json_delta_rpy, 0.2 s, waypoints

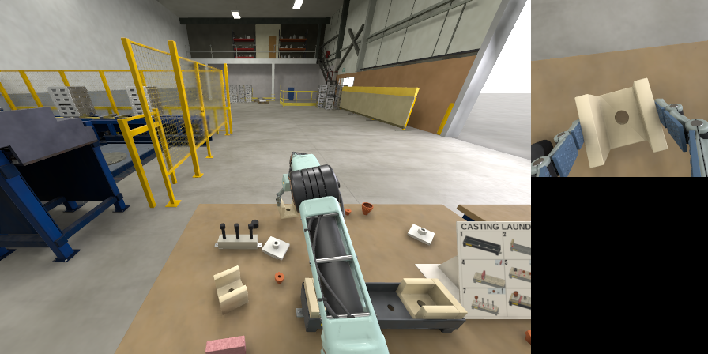R 763 15 115, 32 5 -95, 16 -99 0, 95. Base. Camera 12 135 651, 89 0 -46, 0 -100 0

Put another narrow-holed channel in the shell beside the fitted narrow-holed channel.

{"arm": {"position": {"x": -41.1, "y": -24.0, "z": 14.4}, "rotation": {"roll": -0.1, "pitch": 0.5, "yaw": -9.3}, "grip": 0.60}, "base": {"forward": -0.1, "left": -0.3, "turn_left": 0.0}}
